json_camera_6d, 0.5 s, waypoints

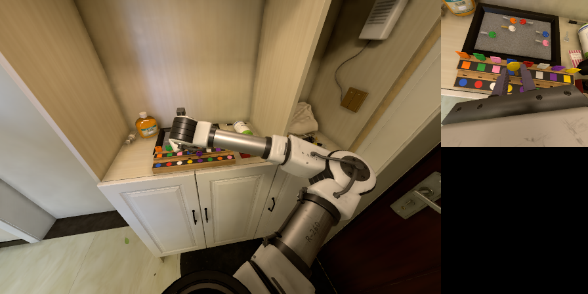R -124 -15 588, -15 10 98, 88 -45 19, 25. Base. Head -12 38. Camera 457, 0 -79 -61
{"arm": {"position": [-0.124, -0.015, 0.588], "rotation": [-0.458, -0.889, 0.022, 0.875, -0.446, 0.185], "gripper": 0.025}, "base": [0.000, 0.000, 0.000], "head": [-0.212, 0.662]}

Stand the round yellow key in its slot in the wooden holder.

{"arm": {"position": [-0.129, 0.014, 0.586], "rotation": [-0.142, -0.983, -0.116, 0.978, -0.157, 0.136], "gripper": 0.000}, "base": [0.000, 0.000, 0.000], "head": [-0.213, 0.662]}
